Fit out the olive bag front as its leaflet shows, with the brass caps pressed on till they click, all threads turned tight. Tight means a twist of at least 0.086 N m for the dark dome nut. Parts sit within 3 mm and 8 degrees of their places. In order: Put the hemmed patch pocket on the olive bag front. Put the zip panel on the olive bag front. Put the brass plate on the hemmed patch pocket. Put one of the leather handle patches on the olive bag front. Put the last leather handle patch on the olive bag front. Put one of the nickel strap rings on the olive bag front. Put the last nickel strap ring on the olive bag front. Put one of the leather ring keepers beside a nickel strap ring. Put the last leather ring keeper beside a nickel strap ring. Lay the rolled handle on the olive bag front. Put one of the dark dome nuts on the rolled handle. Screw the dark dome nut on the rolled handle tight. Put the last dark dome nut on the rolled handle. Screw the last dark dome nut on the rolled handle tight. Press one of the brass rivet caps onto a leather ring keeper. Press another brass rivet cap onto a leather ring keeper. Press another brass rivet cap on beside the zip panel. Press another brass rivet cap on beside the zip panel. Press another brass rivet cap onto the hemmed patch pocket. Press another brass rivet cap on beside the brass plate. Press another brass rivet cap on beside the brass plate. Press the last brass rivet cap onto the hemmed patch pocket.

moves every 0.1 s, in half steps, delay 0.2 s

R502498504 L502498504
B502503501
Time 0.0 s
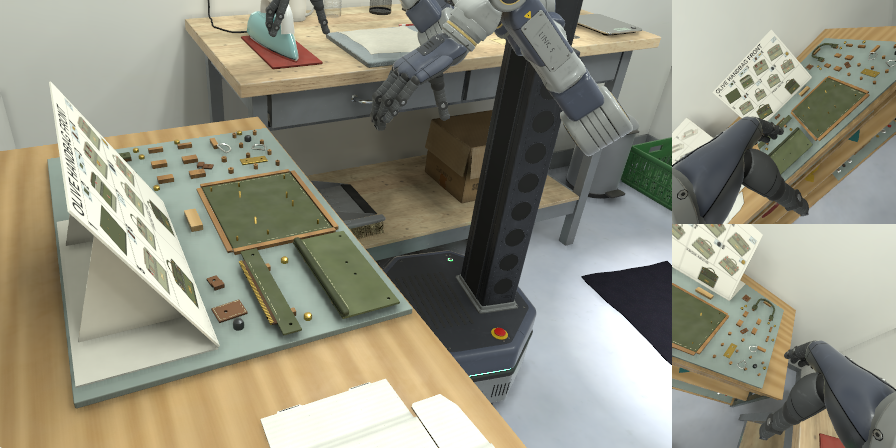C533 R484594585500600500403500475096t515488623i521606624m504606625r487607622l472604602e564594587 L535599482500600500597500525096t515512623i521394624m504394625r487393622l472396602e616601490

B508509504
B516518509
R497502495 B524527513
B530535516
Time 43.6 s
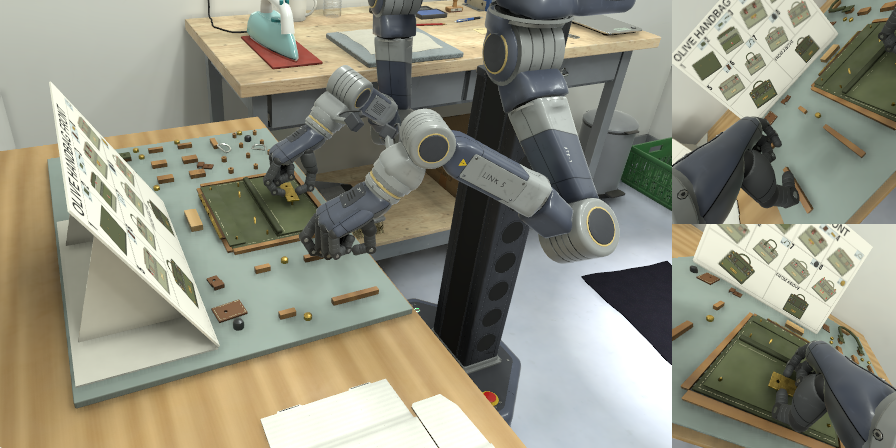C533 R484652503496599484406491466010t516529607i518563609m506545563r490543556l478542551e540647579 L507641440500600500599500517024t516481607i516426607m506457574r490460566l479461560e600628445

R499506503497496499500
R499506503497496499500
R499508503
R501510502
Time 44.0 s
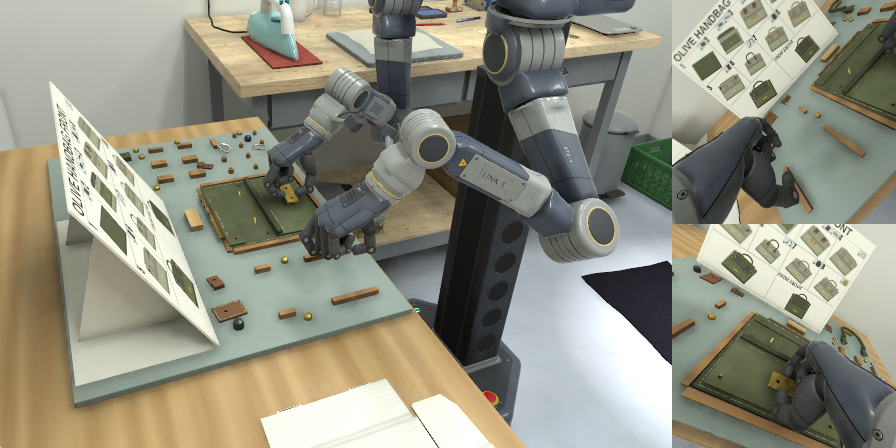C533 R483653503497598483407491464010t516529607i518563609m506545563r490543556l478542551e539647581 L507641440500600500599500517024t516481607i516426607m506457574r490460566l479461560e600628445

R501512502
R501516502
R501500502500500500500
hold
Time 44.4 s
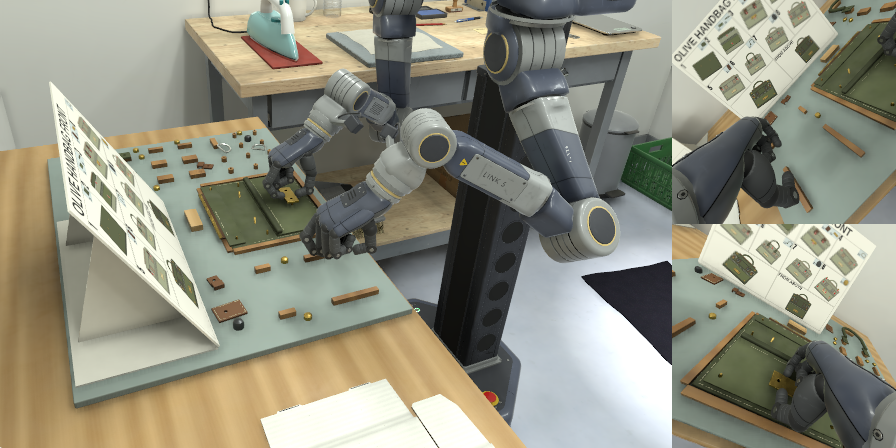C533 R483654503497598482408490463010t517529606i518563608m506545563r490543556l478542551e539647583 L507641441500600500599500517024t516481607i516426607m506457574r490460566l479461560e600628445

hold
hold
hold
hold
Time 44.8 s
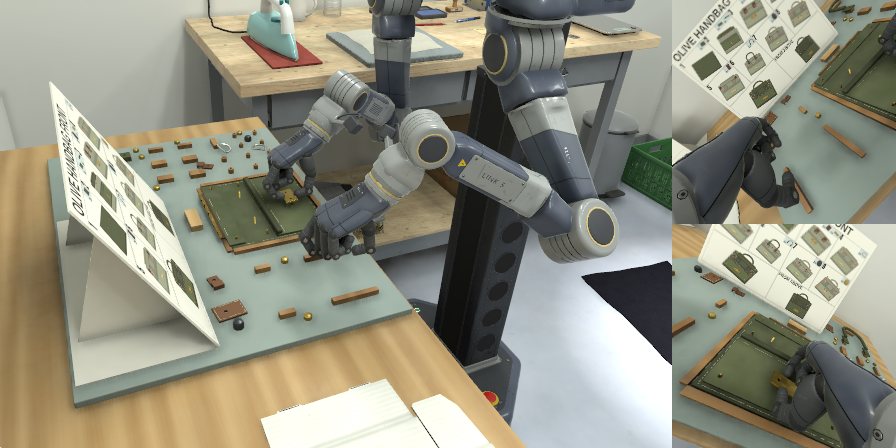C533 R483654503497598482408490463009t517530606i518563609m506545563r490543556l478542551e539647583 L507641440500600500599500517024t516481607i516426607m506457574r490460566l479461560e600628445

hold
R499496503502500499500
R501494502
R501492502
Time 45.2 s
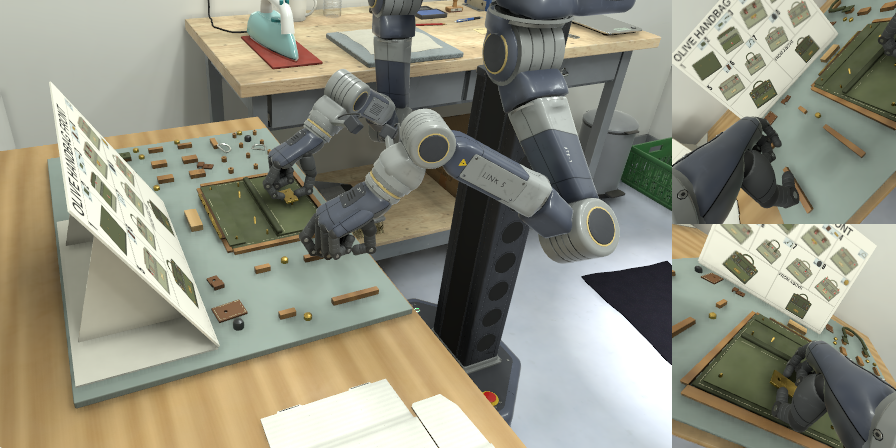C533 R483654503497598482408490463009t517531606i517563609m506545563r490543556l478542551e539647583 L507641440500600500599500517024t516481607i516426607m506457574r490460566l479461560e600628445

R501492502
R502492504
R502494504
hold
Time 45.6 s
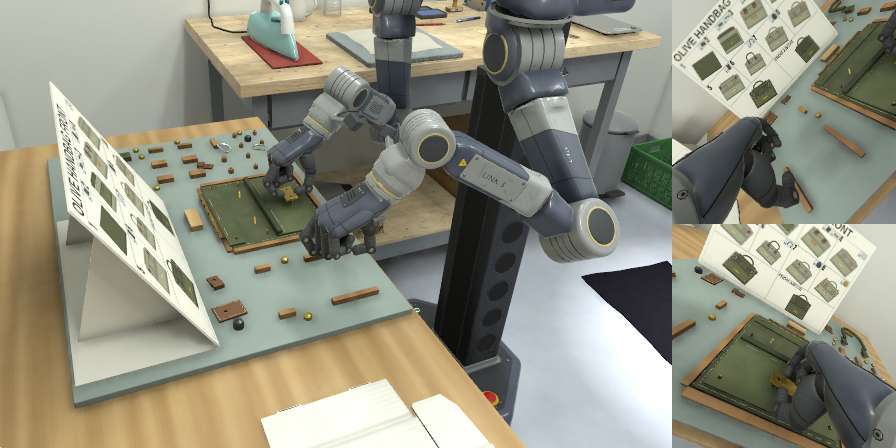C533 R483652503497598483408491463008t517531606i517563609m506545563r490543556l478542551e539647581 L507641440500600500599500517024t516481607i516426607m506457574r490460566l479461560e600628445

hold
hold
R501500502503498505500
R501500502504496514500
R503502501507492519500
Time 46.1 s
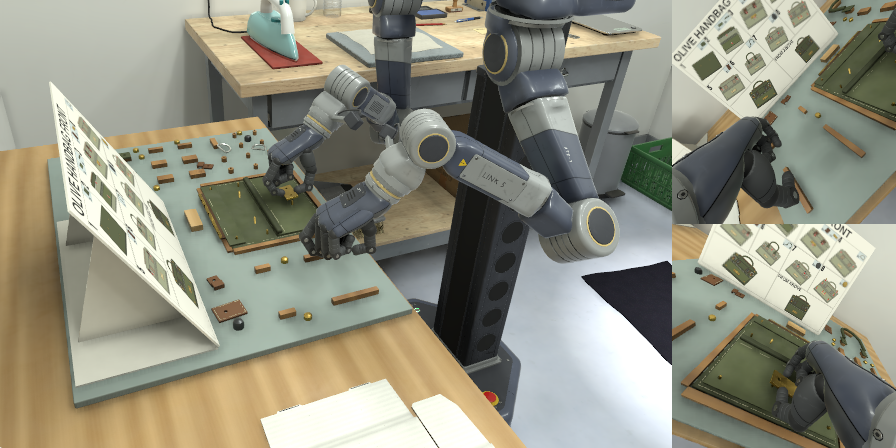C533 R483652503496598483408490463008t517531606i517563609m506545563r490543556l478542551e539647581 L507641440500600500599500517024t516481607i516426607m506457574r490460566l479461560e600628445

R503504501508492523500t499506497i503488493
R503508501508494516500
R503510501503496507500
R502510504
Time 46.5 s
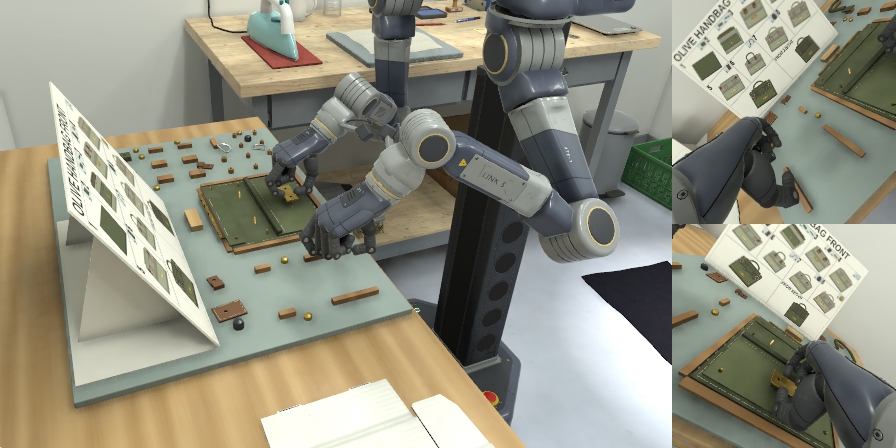C533 R483653503483598488412479457008t517531606i518563609m506545563r490543556l478542551e538647585 L507641440500600500599500517024t516481607i516426607m506457574r490460566l479461560e600628445

R502510504
R501510502
R499506503
R499506503t501504499
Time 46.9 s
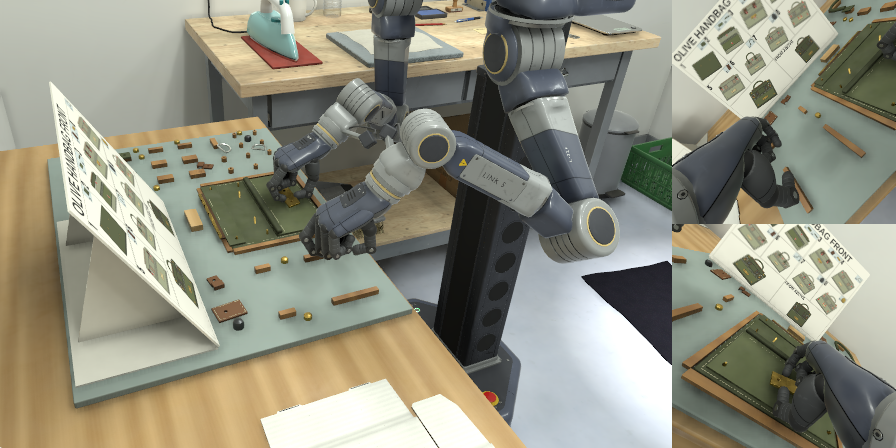C533 R483655503481598489413478456008t516532605i519563609m506545563r490543556l478542551e537647587 L507641440500600500599500517024t516481607i516426607m506457574r490460566l479461560e600628445

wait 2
R499502503
R499494503
R501484502500502500500
R503474497
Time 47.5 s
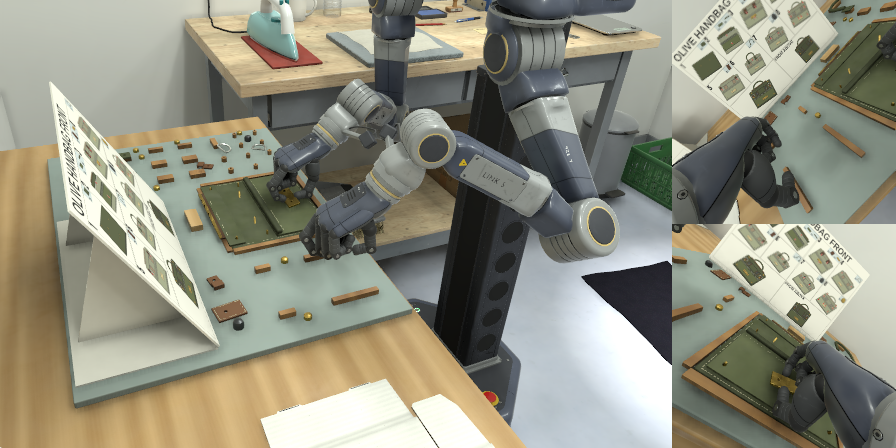C533 R483655503481597488413478456007t516532605i519563609m506545563r490543556l478542551e537647587 L507641440500600500599500517024t516481607i516426607m506457574r490460566l479461560e600628445

R514472483502506499500
R529478462503514497500
R548488436505524491500
R562496416506532489500
